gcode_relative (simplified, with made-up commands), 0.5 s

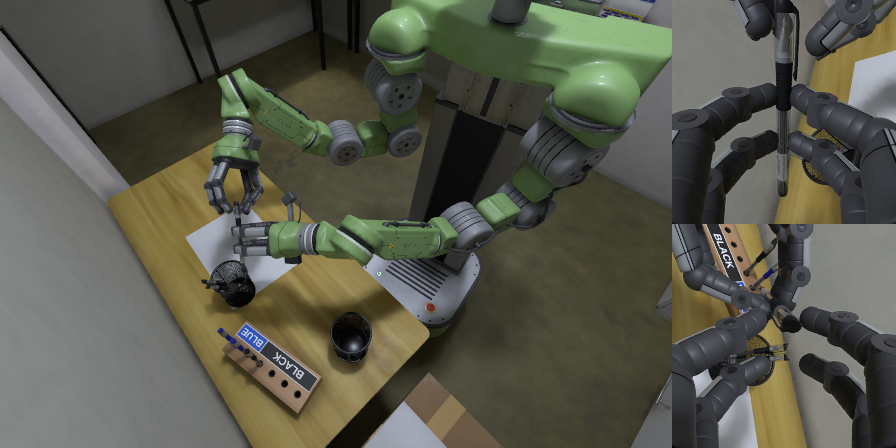R 554 -275 277, 70 50 -51, 70 -32 64, 21, tips 18 -18 146, 18 18 147, -18 18 147, -18 -18 147. L 585 -227 248, 40 -87 -28, -73 -12 -67, 5, tips 18 10 146, 18 -11 146, -18 -10 146, -18 10 146. Base. Camera 732 172 805, -43 -39 -82, -63 78 -4

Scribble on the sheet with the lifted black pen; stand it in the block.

T1 G91 G1 X-4.0 Y2.0 Z-1.4 A9.1 B13.8 C-9.3 S21.0
T1 M100 (thumb) 0.0 0.1 1.0
T2 G91 G1 X0.0 Y0.0 Z0.0 A0.0 B0.0 C0.0 S0.0
